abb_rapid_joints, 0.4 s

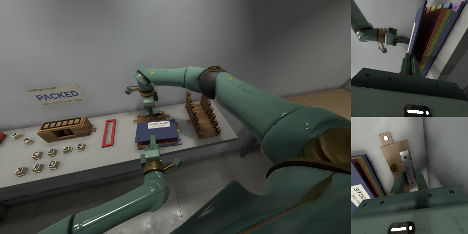R joints 87 22 -94 53 -123 89 -63, 635 -217 36, 10 -3 -99, 93 -34 10, 30. L joints 51 3 -99 95 112 86 -21, 447 -141 61, 90 -42 -9, -9 4 -100, 3. Torso joints 337. Base. Head -33 46. Camera 134 -45 515, 58 -38 -72, -55 -83 0
T_ROB_R: MoveAbsJ [87.1,21.9,-94.3,52.7,-123.3,88.6,-63.4], vmax, fine, tool0;
T_ROB_R: g_MoveTo 30.1;
T_ROB_L: MoveAbsJ [50.7,3.3,-98.9,95.0,111.9,86.0,-21.2], vmax, fine, tool0;
T_ROB_L: g_MoveTo 3.1;
Set_torso [337.0];
Set_base [0.0,0.0,0.0];
Set_head [-33.5,45.8];

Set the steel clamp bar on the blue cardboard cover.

T_ROB_R: MoveAbsJ [86.1,21.4,-94.2,51.6,-123.3,87.4,-63.4], vmax, fine, tool0;
T_ROB_R: g_MoveTo 29.6;
T_ROB_L: MoveAbsJ [51.0,3.1,-100.1,93.8,111.6,86.1,-19.8], vmax, fine, tool0;
T_ROB_L: g_MoveTo 0.2;
Set_base [0.0,0.1,0.0];
